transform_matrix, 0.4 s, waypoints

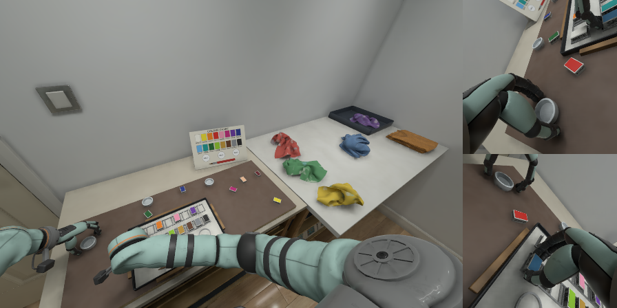R 454 72 38, 0 0 -100, 100 -1 0, 27, tips 13 19 104, 18 59 105, 3 59 105. L 555 222 36, -1 0 -100, -70 71 0, 53, tips 13 -7 105, 18 -73 106, 4 -73 105. Base. Camera 114 -41 627, 67 -41 -62, -49 -87 4
right matrix: 0.006 1.000 0.001 0.454 1.000 -0.006 -0.003 0.072 -0.003 0.001 -1.000 0.038; gripper: 0.027; thumb: 0.013 0.019 0.104; index: 0.018 0.059 0.105; middle: 0.003 0.059 0.105
left matrix: -0.713 -0.702 -0.005 0.555 -0.702 0.713 -0.001 0.222 0.004 0.003 -1.000 0.036; gripper: 0.053; thumb: 0.013 -0.007 0.105; index: 0.018 -0.073 0.106; middle: 0.004 -0.073 0.105
base: 0.000 0.000 0.000

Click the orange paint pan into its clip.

right matrix: 0.007 1.000 0.002 0.454 1.000 -0.007 -0.003 0.072 -0.003 0.002 -1.000 0.037; gripper: 0.013; thumb: 0.013 0.021 0.105; index: 0.018 0.058 0.105; middle: 0.003 0.058 0.105
left matrix: -0.713 -0.702 -0.004 0.555 -0.702 0.713 0.000 0.222 0.003 0.003 -1.000 0.035; gripper: 0.045; thumb: 0.013 -0.013 0.105; index: 0.018 -0.069 0.106; middle: 0.004 -0.068 0.105
